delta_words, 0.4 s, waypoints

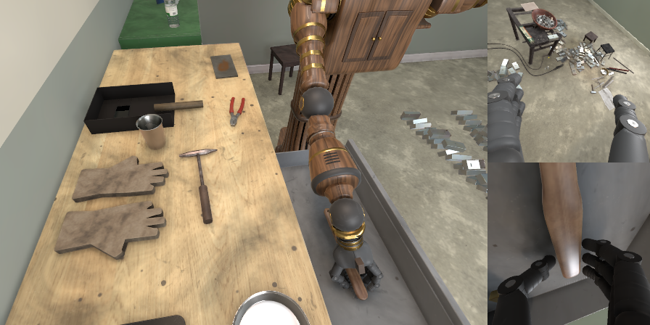R 310 714 197, 30 88 -37, 96 -26 14, 38, tips 0 -28 145, 23 27 146, 0 27 146, -23 27 146. L 1127 160 691, 63 63 -45, -47 -15 -87, 126, tips 0 76 145, 23 -74 147, 0 -74 147, -23 -74 147. Camera 745, 1 76 65, 100 -1 0

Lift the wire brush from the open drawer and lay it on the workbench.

R left 1 down 2 tipaway 0 close 12t500507500i500494500m500494500r500494500 L left 1 near 1 tipaway 0
